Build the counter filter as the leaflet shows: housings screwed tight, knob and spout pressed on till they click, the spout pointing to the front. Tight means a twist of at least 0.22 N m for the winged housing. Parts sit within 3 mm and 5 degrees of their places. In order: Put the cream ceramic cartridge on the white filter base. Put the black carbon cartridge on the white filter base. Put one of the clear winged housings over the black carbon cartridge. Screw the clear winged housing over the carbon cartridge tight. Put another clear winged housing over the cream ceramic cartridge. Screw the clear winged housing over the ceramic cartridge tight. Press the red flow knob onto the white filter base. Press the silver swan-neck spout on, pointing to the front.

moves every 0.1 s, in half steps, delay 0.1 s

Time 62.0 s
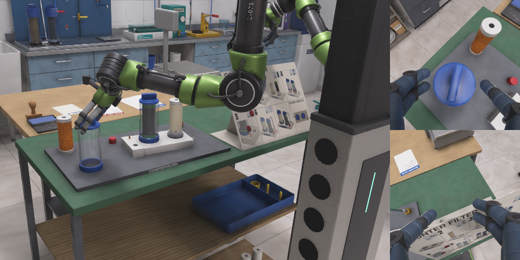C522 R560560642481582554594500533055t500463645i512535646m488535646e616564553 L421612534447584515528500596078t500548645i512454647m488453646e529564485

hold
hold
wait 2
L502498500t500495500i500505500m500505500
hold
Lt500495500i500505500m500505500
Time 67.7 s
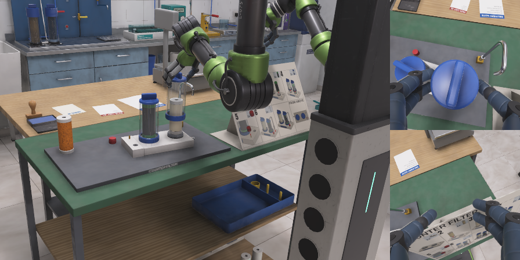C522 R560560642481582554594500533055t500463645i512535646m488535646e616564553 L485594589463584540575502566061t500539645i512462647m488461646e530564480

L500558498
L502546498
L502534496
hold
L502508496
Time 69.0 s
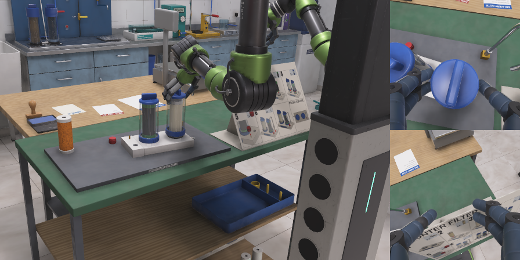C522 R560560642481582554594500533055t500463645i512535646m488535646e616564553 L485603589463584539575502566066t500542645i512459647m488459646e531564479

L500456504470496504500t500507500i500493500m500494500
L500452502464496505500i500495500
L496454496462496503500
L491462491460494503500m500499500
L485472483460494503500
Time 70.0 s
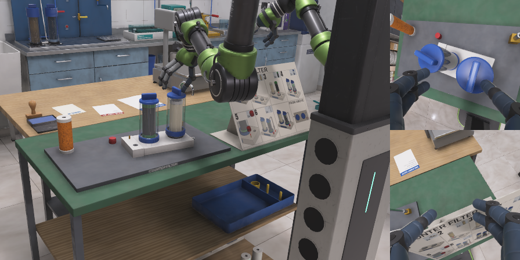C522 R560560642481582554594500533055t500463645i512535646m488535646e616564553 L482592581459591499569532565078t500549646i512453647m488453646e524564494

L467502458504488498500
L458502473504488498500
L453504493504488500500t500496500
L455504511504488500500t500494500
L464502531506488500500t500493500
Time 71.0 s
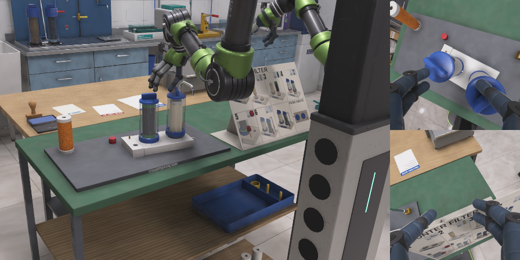C522 R560560642481582554594500533055t500463645i512535646m488535646e616564553 L475594585462592499558525578073t500543646i512453647m488453646e521564498

L558502492506488498500t500508500
L552502472504490498500t500507499
L539502457504490498500t500506499
L522502448504490498500
L500504448506490498500t500501500
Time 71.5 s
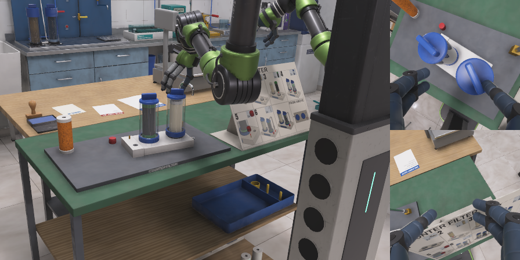C522 R560560642481582554594500533055t500463645i512535646m488535646e616564553 L484594580463593498552522583082t500553645i512453647m488453646e526564490

L480504451504490498500t500498501
L465504464504490498500t500496501
L456502481504488498500t500494501
L454502503504488500500t500492501
L455502521504488500500t500491501
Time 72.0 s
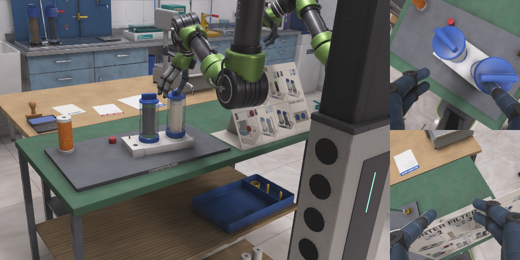C522 R561560642481582554594500533055t500463645i512535646m488535646e616564553 L478595574465594499546518587082t500552645i512453647m488453646e527564486

L469502540504488500500t500493500
L488502549506488500500t500498500
L512502549506486500500t500502500
L531502542506488500500t500505500
L548502526504488498500t500507500
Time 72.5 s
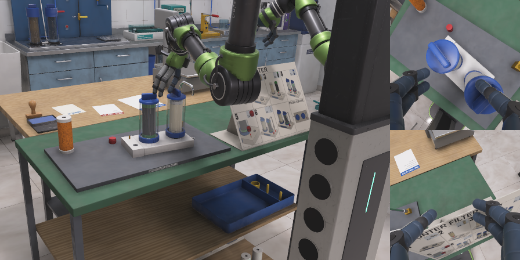C522 R560560642481582554594500533055t500463645i512535646m488535646e616564553 L477596583466594499538515591072t500542646i512453647m488453646e524564492

L557502508504488498500t500508500
L557502486504490498500t500508500
L550502468506490498500t500507500
L533502455506490498500
L514502447506490498500
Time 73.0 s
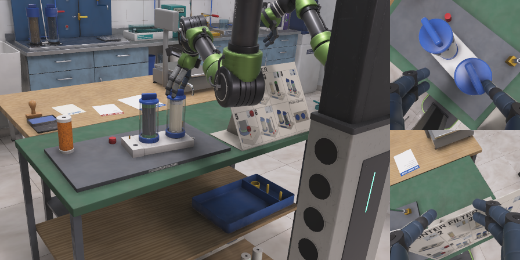C522 R560560642481582554594500533055t500463645i512535646m488535646e616564553 L486596580468595499531511594082t500553646i512453647m488453646e527564486

L492502448504490498500t500498500
L475502458504490498500t500496500
L460504475504488498500t500494500
L453502491504488500500t500492500
L453502512504488500500t500492500
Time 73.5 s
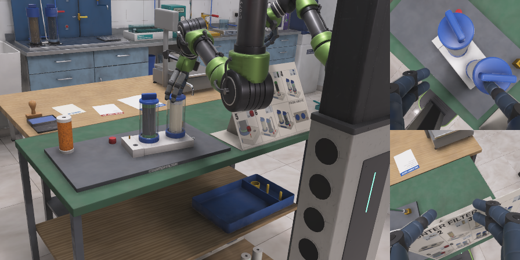C522 R561560642481582554594500533055t500463645i512535646m488535646e616564553 L482597573470595500524508597081t500551645i512453647m488453646e530564481

L458502529504488500500t500494500
L477502544504488500500
L498502550506488500500
L522502547506488500500t500504500
L539502539506488498500t500506500
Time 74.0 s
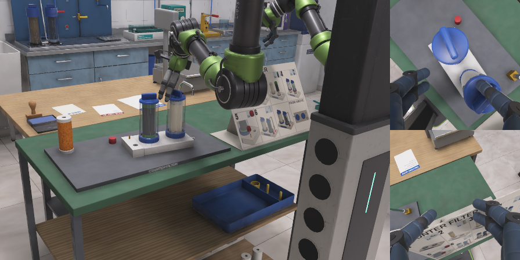C522 R560560642481582554594500533055t500463645i512535646m488535646e616564553 L478597580471596500516505599071t500541645i512453647m488453646e527564487

L552502520504488498500t500508500
L558502502504488498500t500508500
L553502482504490498500t500507500
L544500467504490498500
L528500470
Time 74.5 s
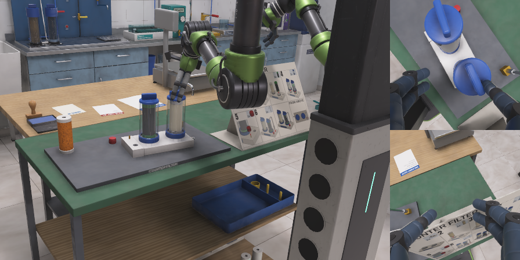C522 R560560642481582554594500533055t500463645i512535646m488535646e616564553 L488598581472596500508502600082t500552645i512453647m488453646e528564483

Lt500498501
Lt500496501
Lt500495501
Lt500494500
Lt500494500
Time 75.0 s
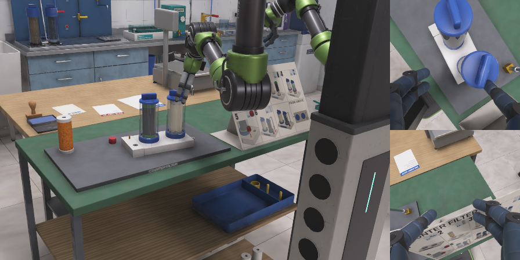C522 R560560642481582554594500533055t500463645i512535646m488535646e616564553 L489598579473596501506501600082t500552646i512453647m488453646e529564480

L508498505t500494500
L519498519t500494500
L516498533
L495500544502500500500t500499500
L475508546t500502500
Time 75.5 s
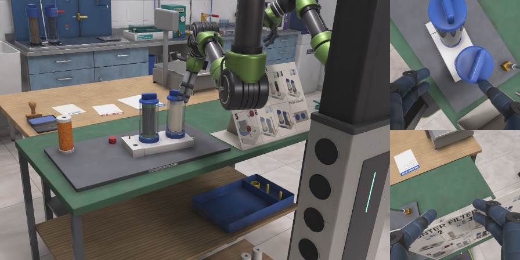C522 R560560641481582554594500533055t500463645i512535646m488535646e616564553 L491598583473596501506501600075t500545646i512453647m488453646e528564484

L463520541
L466532529t500502500
L473540516502500502500
L484536505
hold
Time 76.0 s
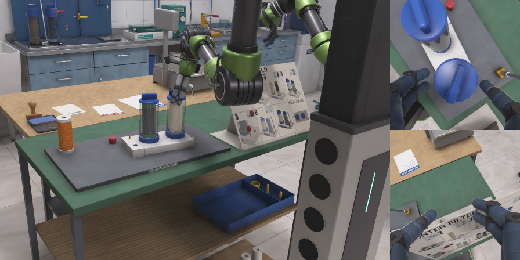C522 R560560642481582554594500533055t500463645i512535646m488535646e616564553 L485605590472596501506500600078t500548646i512453647m488453646e526564490

L500508498502500500500
L500502498
hold
L500500498
Lt500496500i500504500m500504500
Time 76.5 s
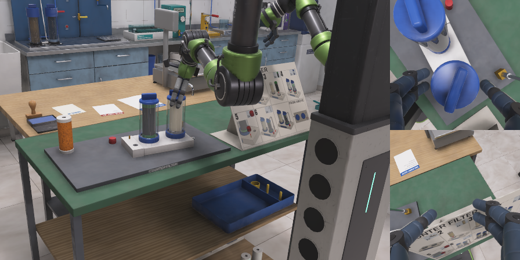C522 R560560642481582554594500533055t500463645i512535646m488535646e616564553 L485606590473596502506500600077t500548646i512453647m488453646e526564490

Lt500495500i500505500m500505500
Lm500505500
Lt500495500i500505500m500505500
Lt500495500i500505500m500505500
Lt500495500i500505500m500505500
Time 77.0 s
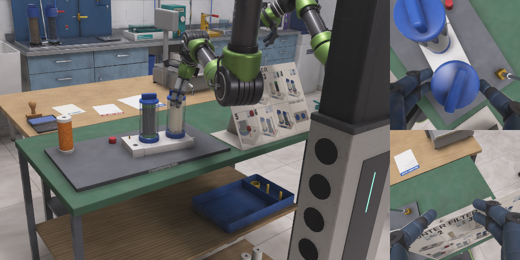C522 R560560642481582554594500533055t500463645i512535646m488535646e616564553 L485606590473596502506500600064t500541646i512460647m488461647e526564490

Lt500501500i500505500m500505500
Lt500499500i500501500m500501500
Lt500494499i500504499m500504499
Lt500488498i500507499m500507499
L500498498500502500500t500486498i500509499m500509499
L500498498500516500500i500509499
L502498496500532500500t500487498i500510499m500510499
L502498496500544500500
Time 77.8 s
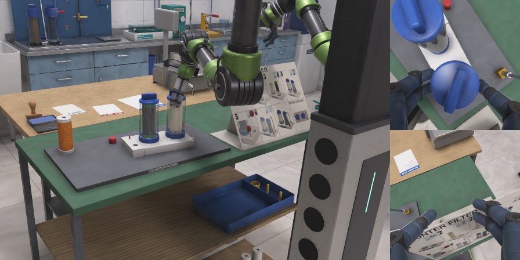C522 R560560642481582554594500533055t500463645i512535646m488535646e616564553 L485606590473596504513500599061t500539645i512461647m488462646e526564489

L500498494500550500500
L500498496502550500500
L500498496502550500500
L500498496502550500500
L500498496500552500500
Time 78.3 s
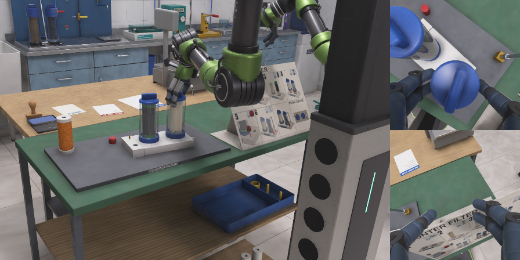C522 R560560642481582554594500533055t500463645i512535646m488535646e616564553 L485606589476596513547500588061t500540645i512462647m488463646e526564489

L500498496500552500500
L498498496500550500500
L498498496500544500500
L498498496500536500500
L500498498500526500500
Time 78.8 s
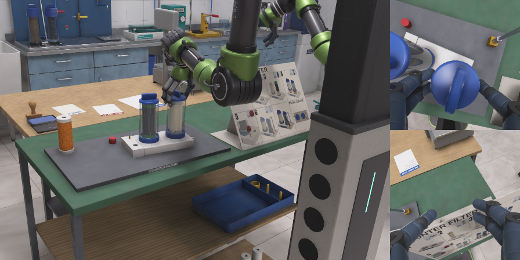C522 R560560642481582554594500533055t500463645i512535646m488535646e616564553 L484606589481596520573500569060t500540645i512462647m488463646e524564491

L500498498500518500500
L500498498500500500500
hold
hold
hold
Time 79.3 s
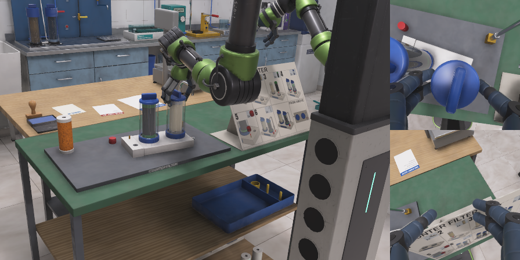C522 R560560642481582554594500533055t500463645i512535646m488535646e616564553 L484606589482596520574500567061t500540645i512462647m488463646e524564492

hold
Lt500488499i500509499m500508499
L500496498t500495500i500504500m500504500
Lt500501500i500499500m500499500
L500492498t500501500i500498500m500498500
L500472498500498500500t500502500i500497500m500497500
L498448498500494498500t500503500i500496500m500496500
L486422497498486496500t500506500i500494500m500494500
L465406495497480492500t500505500
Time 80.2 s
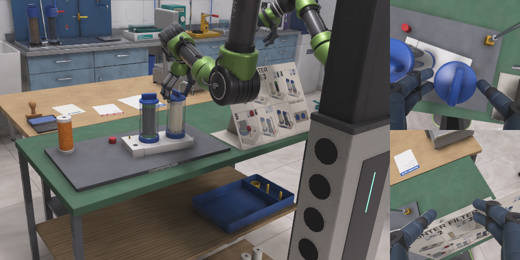C522 R560560642481582554594500533055t500463645i512535646m488535646e616564553 L484599589482596520572499569070t500545645i512457647m488458646e523564493

L431416491497472490500t500502500
L399436490495466488500
L375464487495464486500
L365484486495464486500
L363504486495462486500
